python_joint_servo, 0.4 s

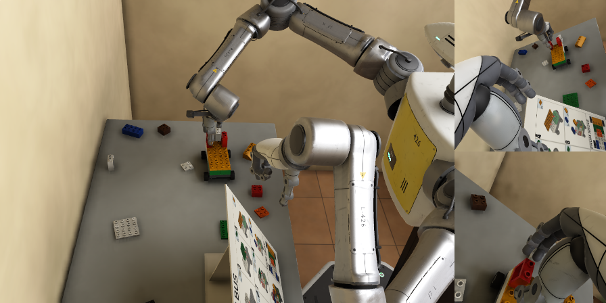R joints 95 57 -105 96 -101 94 -35, 595 -302 98, 3 -1 -100, 5 -100 2, 44, tips 14 21 134, 26 81 136, 6 81 135, -11 44 71. L joints 61 60 -8 132 105 -97 20, 479 182 370, 0 0 -100, -45 89 0, 67, tips 12 -9 134, 25 -92 136, 7 -92 135, -11 -43 71. Torso joints 615. Base. Camera 641 878 1076, -7 -75 -66, -100 4 6
right.servo_j([1.666, 0.994, -1.827, 1.671, -1.770, 1.633, -0.619])
right.gripper.move(0.044)
right.move_thumb(0.014, 0.021, 0.134)
right.move_index(0.026, 0.081, 0.136)
right.move_middle(0.006, 0.081, 0.135)
right.move_ring(-0.011, 0.044, 0.071)
left.servo_j([1.066, 1.045, -0.143, 2.303, 1.838, -1.691, 0.356])
left.gripper.move(0.067)
left.move_thumb(0.012, -0.009, 0.134)
left.move_index(0.025, -0.092, 0.136)
left.move_middle(0.007, -0.092, 0.135)
left.move_ring(-0.011, -0.043, 0.071)
torso.move(0.615)
base.move(0.000, 0.000, 0.000)

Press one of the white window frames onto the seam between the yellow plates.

right.servo_j([1.714, 1.024, -1.809, 1.683, -1.739, 1.675, -0.654])
right.move_thumb(0.014, 0.020, 0.134)
left.servo_j([1.066, 1.044, -0.144, 2.302, 1.837, -1.691, 0.356])
left.move_thumb(0.011, -0.009, 0.134)
